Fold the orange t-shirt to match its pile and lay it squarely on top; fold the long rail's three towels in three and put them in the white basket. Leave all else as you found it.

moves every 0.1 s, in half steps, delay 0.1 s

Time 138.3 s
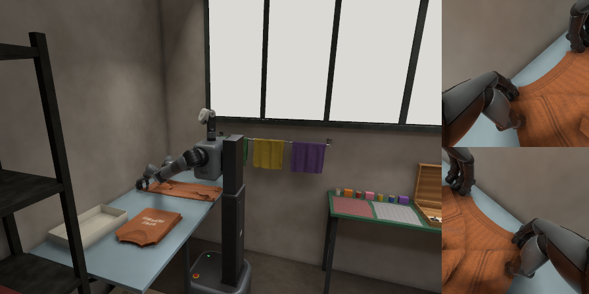C515 R357718769500600500405500533041t517518623i526575625m506576625r485574621e470670754 L336720724500600500591500459041t516482624i526425625m506424624r485426621e400655635

R502508499t502519496i499490498m500494499r500497500 L501508497t502481496i499510498m500506499r500504500
R502508499t501515496i499492498m500494499r500497500 Lt501486497i499508499m500505500r500503500
R502508499t501510498i499493499m500494499r500496500 L500506500t501491498i500506500m500505500r500504500
R503506501t501507499r500496500 L502504499t500493499i500505500m500505500r500505500
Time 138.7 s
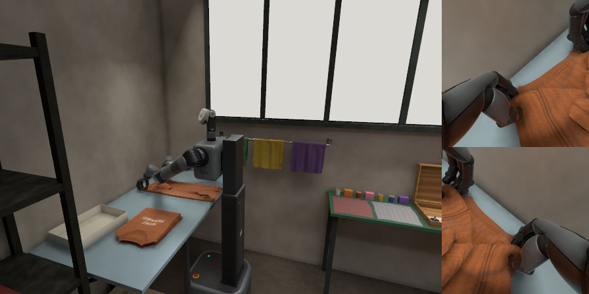C515 R357718769500600500405500533017t518534620i525565623m506570624r485569621e470670754 L337720724500600500591500459016t518465620i525435623m506430623r485431621e400655635

R504506500i500496500m500496500r500496500 L503506497i500505499m500505499r500505500
R504508500t500506499i500495499m500495500r500496500 Lt500494499i500506499m500505500r500505500
Rt500506499r500496500 L501508497m500504500r500504500
R504510499t500506498i500495499m500495499r500496500 Lt500495499i500506499m500504500r500503500
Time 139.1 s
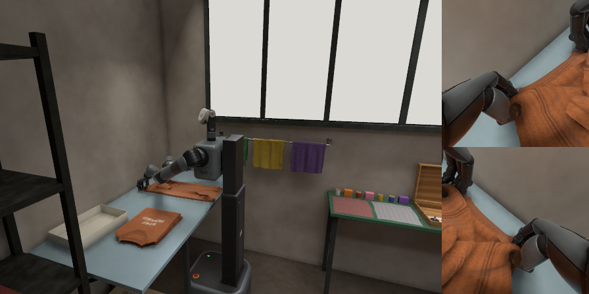C515 R358718769499600500405499533009t518539620i525562623m506566623r486565621e471671754 L337720724500600500591500459007t518460620i525439623m506435623r486436621e400656634

Rt500506498i500495499m500495499 L501508497t501494498i500506499m500504499r500503500
R504510500i500494499r500498500 L503508497t501493498i499507499m500504499r500503500
R504510500t500506499r500498500 L503508497m500504499
R506510500t501506498m500496499 L503510497t501492498i499507498r500502500
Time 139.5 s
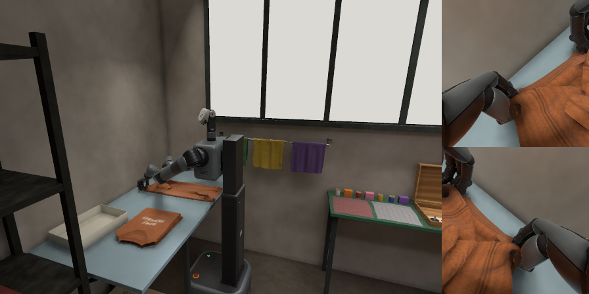C515 R358718769499600500405499533005t518541620i525560623m506563623r486561621e471671754 L338720724499600500591501459003t518459620i525440623m506438623r486440621e400656633

Rt501507498i500494498r500498500 L504510499m500504499r500502500
R504510500m500495499 L504510499t501491497i499508497m500504499r500502500
R504510499 L504510499r500502500
R504512499r500499500 L503510497m500504499
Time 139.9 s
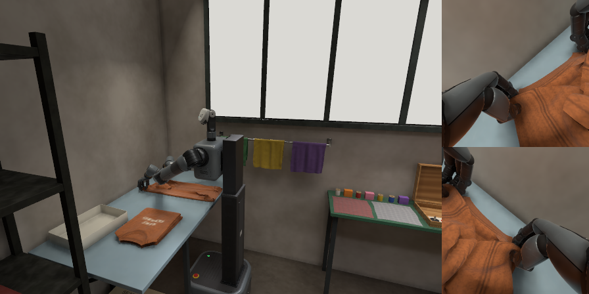C515 R359718768499600500406499533003t518541620i525560623m506562623r486558621e472671754 L339720724499600500591501459002t518459621i525441624m506440623r487443621e400657633

R506510500t500507497i499493498 L503508497
hold
L501510497r500501500
Lt501490496
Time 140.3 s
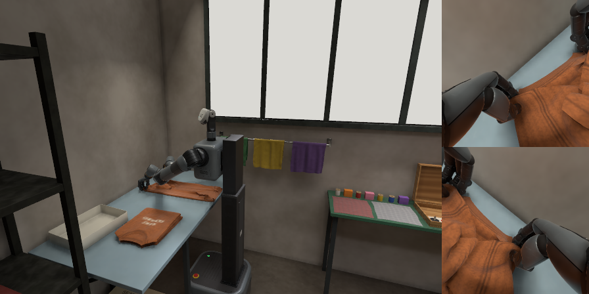C515 R359718768499600500405499533003t518541620i525559623m506562623r486558621e473671754 L339720723499600500591501459001t518459621i525441624m506441623r487444621e400657632

Rt501508498
Rm500496499r500499500
Lt501491497
Ri499493498m500495499
Rt501508497i499492498r500499500 Li499509498
hold
R503508501t501509497r500499500 L502504499t501490496i499509497m500504499r500501500
R504498500500500500500m500495499 L504494499501500502500i499509497
R506486500501502502500r500499500 L507482495501500504500t501489496i499509497
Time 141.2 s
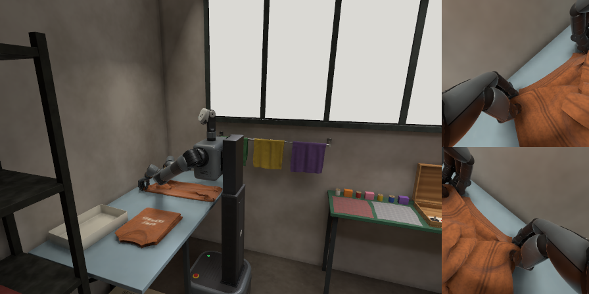C515 R360718768499600500405499533002t518541621i525559624m506561624r487556621e473671754 L339720723499600500591501459001t518459621i525441624m506441623r487445621e400657632

R510472498501502504500i499491497m500495498 L509468495501500504500m500504499r500501500
R514460497502500506500t501510496m500495498r500499500 L515458494501500504500
R516454496502500506500 L519454493500500506500i499510497
R518454495502500506500 L522454491501500508500t501489496
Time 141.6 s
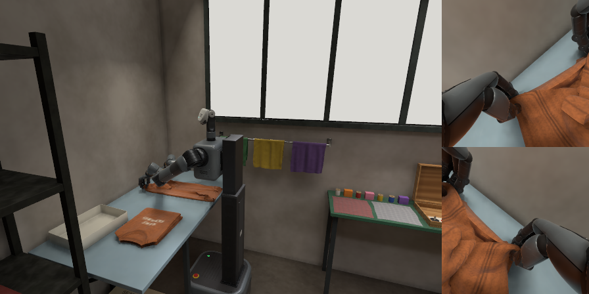C515 R361712768496600501406496533001t518541621i525559624m506560624r487555621e476672755 L341714722496600502591504459000t517459621i525441624m506442624r487446621e399658627

R519456495502498506500 L527456492502500506500r500501500
R523456493502498506500 L528456489502502506500t501488495i499510496m500504498
R527458492502500506500 L530458489502502506500m500505498e492498473
R527458492502500506500 L532460488502500506500e493498477
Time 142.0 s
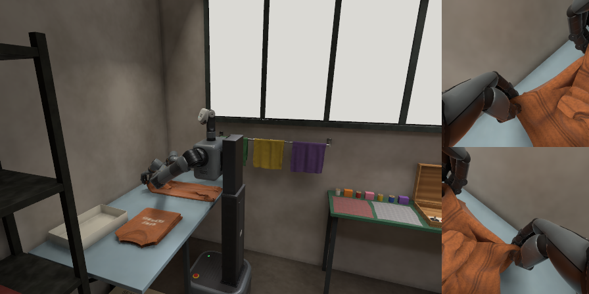C515 R366702766491600503406491532001t518542621i525559624m506559624r487555621e482671757 L347704720491600503590510458000t517459622i524442625m506442624r487447621e397659620

R527458492502498506500 L532460490500500506500e495498481
R529462491502498506500 L532462490500502504500
R529462493502500506500 L534462487501502504500
R531462490502500506500 L535462486502500506500
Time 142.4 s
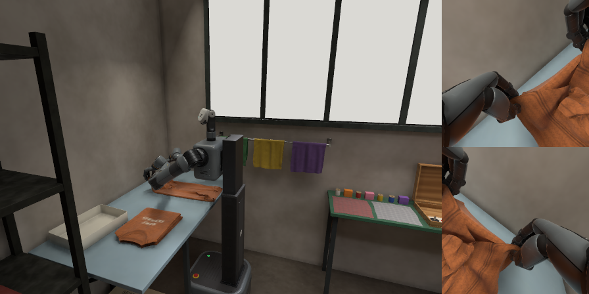C515 R372693764486599505406486532001t518542621i525559624m506559624r487555621e489671759 L354695718486599504590514458000t517459621i524442624m506442624r487447621e396658615

R532462490502498506500 L535464486501500508500
R534462489503498507500 L536464488501502508500
R535466491503500507500 L538466488503502507500
R535468491503500507500 L539468485503502507500
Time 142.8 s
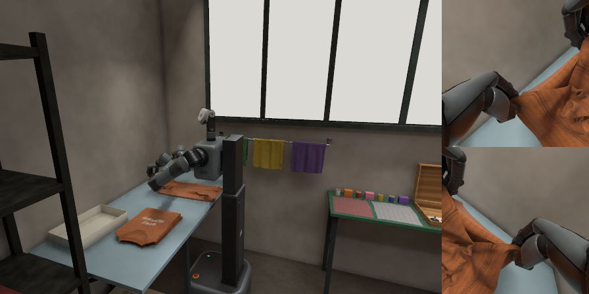C515 R379685762481598507407480530001t518542621i525559624m506559624r487555621e496671760 L361686715481598506588520458000t517459621i524442624m506442624r487447621e396659611

R536468488503498507500 L539468485501502508500
R536470488502498506500 L537470486500502506500t502488496e496494489
R535474491502500506500 L536474488500502506500
R531478490502500506500 L531480490500502506500
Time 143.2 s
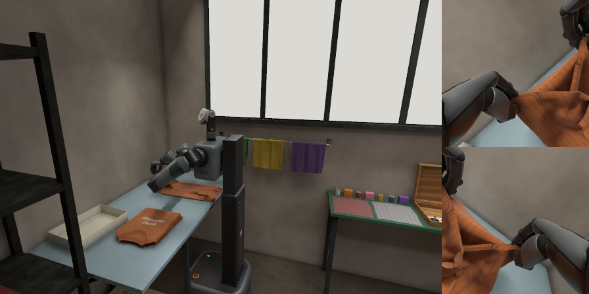C515 R387677760475597509408474529001t518542621i525559624m506559624r487555621e504671759 L370679712475596509586526457000t517458621i524442624m506442624r487447621e396659608

R523484493502500506500 L524484491501502504500r500501500
R515490494 L517490494501502502500i499511496
hold
hold
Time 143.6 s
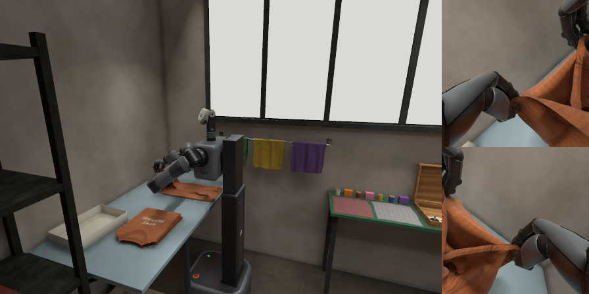C515 R392674758472595510409470529001t518542621i525559624m506559624r487555621e510671758 L375675710472595510585530456000t517458622i525442625m506442624r487447621e397660607

hold
Lt502488495
hold
hold
